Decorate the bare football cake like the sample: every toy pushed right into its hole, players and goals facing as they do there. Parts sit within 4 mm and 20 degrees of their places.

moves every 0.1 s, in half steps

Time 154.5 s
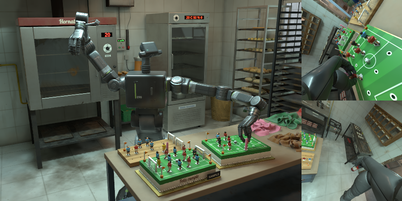C515 R398542670500600500488500401096t515488623i521606624m504606625r487607622l472604602e387541755 L634662619510594468594501535010t515466624i524442626m506441625r490457556l478458551e621616708

Lt500501500i500497500m500497500
Lt500502500i500497500m500497500
L498490499t500507500i500493500m500494500r500502504l500501503
L498482499r500501503
L498472499r500502507l501502506
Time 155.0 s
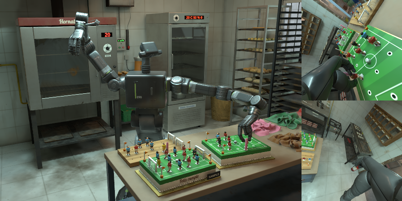C515 R397542670500600500488500401096t515488623i521606624m504606625r487607622l472604602e387541755 L634660619510594468594501535022t515471624i524434625m506434625r490458559l478459553e621616708

L494466501t500502500r500500504l500501503
L479464502500504500500r500500504l500500503
L454464503500512500500r500500502l500500502
L417468504500522500500r500500502
L386472507500530500500
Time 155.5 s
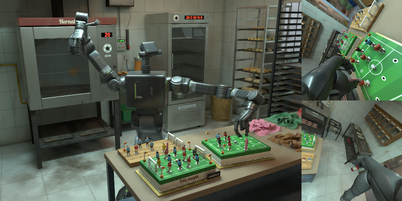C515 R398542670500600500488500401096t515488623i521606624m504606625r487607622l472604602e387541755 L626653619508594468596501528025t515473624i524433626m506433625r490459564l478460558e622614710

L366478507500536500500r500500501l501500501
L362480507500538500500r500501501e497498493
L362484507500538500500e492502483
L363488508500538500500r500501501l500501501e489502473
L363492508502538501500
